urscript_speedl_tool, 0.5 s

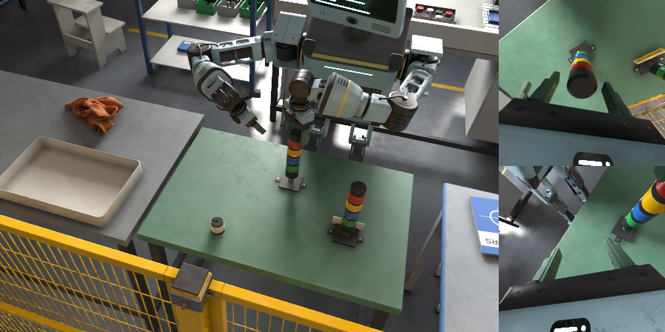R 37 1061 1248, 53 81 25, 43 0 -90, 78. L 170 1013 1137, 0 100 0, 50 -1 -86, 78. Base. Camera 2063, 1 72 70, 100 -1 0

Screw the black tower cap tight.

speedl(in_tool([0.000, 0.000, 0.000, 0.00, 0.00, 0.00]), a=5) # right
rq_move(74) # right
speedl(in_tool([0.046, 0.002, -0.099, 0.00, 0.00, 0.00]), a=5) # left
rq_move(75) # left
set_base([0.000, 0.000, 0.000])
